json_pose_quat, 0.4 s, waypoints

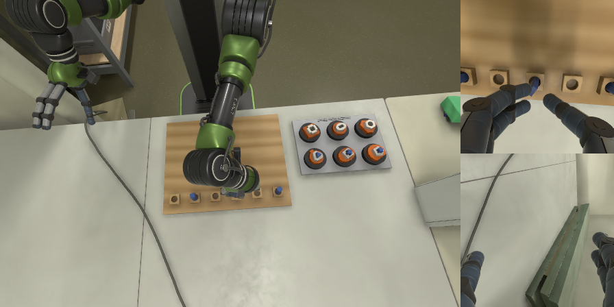R 460 -318 255, 82 -21 -53, 51 -13 85, 126, tips 0 -75 146, 12 74 147, -12 74 147. L 636 95 90, 0 -7 -100, 5 100 -7, 14, tips 0 16 146, 12 -15 147, -12 -15 147. Base. Camera 771 99 742, -36 -3 -93, 7 100 -6
{"right": {"position": [0.460, -0.318, 0.255], "rotation": [0.384, 0.691, 0.535, 0.299], "gripper": 0.126, "thumb": [0.000, -0.075, 0.146], "index": [0.012, 0.074, 0.147], "middle": [-0.012, 0.074, 0.147]}, "left": {"position": [0.636, 0.095, 0.090], "rotation": [0.001, -0.025, -0.999, 0.034], "gripper": 0.014, "thumb": [0.000, 0.016, 0.146], "index": [0.012, -0.015, 0.147], "middle": [-0.012, -0.015, 0.147]}, "base": [0.000, 0.000, 0.000]}

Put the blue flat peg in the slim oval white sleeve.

{"right": {"position": [0.460, -0.317, 0.255]}, "left": {"position": [0.639, 0.089, 0.088], "rotation": [0.000, -0.027, -0.999, 0.036], "gripper": 0.013, "middle": [-0.012, -0.014, 0.147]}}
